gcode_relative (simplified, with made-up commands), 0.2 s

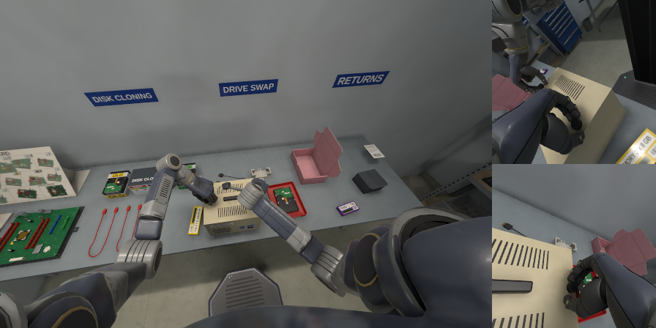R 446 -112 995, -1 0 -100, 87 -49 -1, 24, tips 15 27 124, 24 66 125, 6 66 125, -9 39 64, -22 39 58. L 456 106 995, 0 0 -100, 44 90 0, 23, tips 16 -28 124, 24 -66 125, 6 -66 125, -10 -42 60, -22 -41 54. Base. Head -10 52. Camera 107 -13 1679, 60 -11 -79, -17 -98 0

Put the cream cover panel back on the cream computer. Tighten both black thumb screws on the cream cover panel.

T1 G91 G1 X-0.2 Y0.8 Z-0.1 A0.1 B0.2 C13.9 S23.4
T1 M100 (little) 0.9 -0.9 0.6
T2 G91 G1 X0.0 Y0.0 Z0.0 A0.0 B0.1 C14.1 S23.4
T2 M100 (little) 1.0 2.2 1.9
